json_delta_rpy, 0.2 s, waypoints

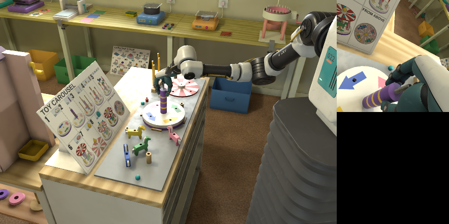R 457 -514 949, 1 1 -100, 76 -65 0, 25, tips 16 26 124, 24 65 126, 6 66 125, -10 42 58, -22 41 52. Base. Camera 560 622 1652, -9 -81 -58, -99 11 0

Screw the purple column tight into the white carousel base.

{"arm": {"position": {"x": -0.7, "y": -1.2, "z": 0.2}, "rotation": {"roll": -0.4, "pitch": 0.3, "yaw": -29.0}, "grip": 0.11, "thumb": {"thumb_x": -0.5, "thumb_y": 6.1, "thumb_z": -1.2}, "index": {"index_x": -1.1, "index_y": -5.7, "index_z": -1.5}, "middle": {"middle_x": -0.2, "middle_y": -4.1, "middle_z": -1.0}, "ring": {"ring_x": -0.1, "ring_y": 0.1, "ring_z": -0.1}, "little": {"little_x": 0.4, "little_y": -0.4, "little_z": 0.3}}}
